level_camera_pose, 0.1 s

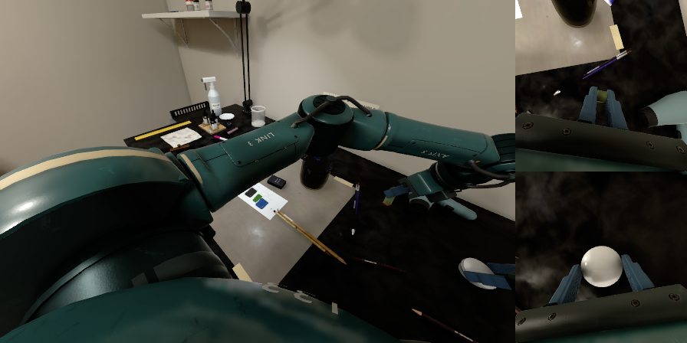R 533 444 146, -11 89 45, 97 0 24, 64. L 371 353 315, -15 89 43, 94 0 34, 14. Base. Head 46 41. Camera 476, 0 66 75, 100 0 0
R633611286489589545597500524064 L593588329485589543594500534014 B500500500 E500500

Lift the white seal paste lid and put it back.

R633612287490592538597500524055 L588588333476590536583500556000
